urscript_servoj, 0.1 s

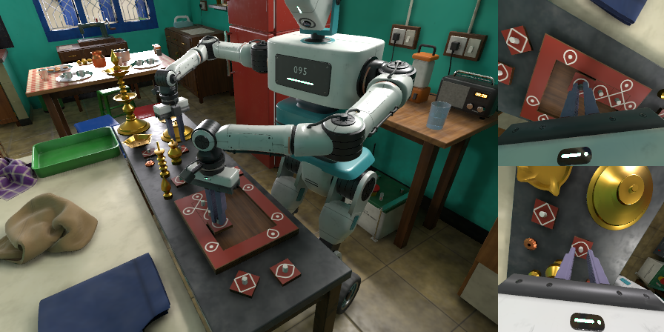R joints 88 93 -96 113 -93 82 -67, 338 -464 54, 0 0 -100, -100 4 0, 30. L joints 84 9 -90 70 -95 88 -99, 524 23 55, 0 0 -100, 35 -94 0, 12. Torso joints 334. Base. Camera 885 550 634, -57 -62 -55, -71 70 -5
servoj([1.5315, 1.6199, -1.6838, 1.9798, -1.6248, 1.4331, -1.1656]) # right
rq_move(195) # right
servoj([1.4715, 0.1647, -1.5639, 1.2170, -1.6645, 1.5298, -1.7277]) # left
rq_move(232) # left
set_torso([0.334])
set_base([0.000, 0.000, 0.0000])

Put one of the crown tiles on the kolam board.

servoj([1.5287, 1.6204, -1.6856, 1.9818, -1.6284, 1.4274, -1.1627]) # right
rq_move(237) # left
set_base([0.000, 0.000, -0.0004])
